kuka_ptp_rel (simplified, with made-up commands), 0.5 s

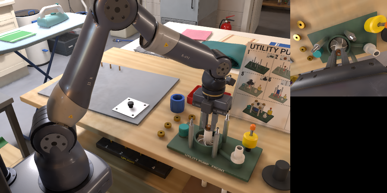R joints 41 37 83 0 60 -39, 414 -312 97, 0 0 -100, -4 -100 0, 17. Torso joints 487. Base. Camera -275 -528 651, 70 47 -53, 54 -84 -4

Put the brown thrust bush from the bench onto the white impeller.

PTP_REL {A1 0.06, A2 0.36, A3 0.24, A4 0.03, A5 -0.53, A6 -0.07}
GRIP(33.7)
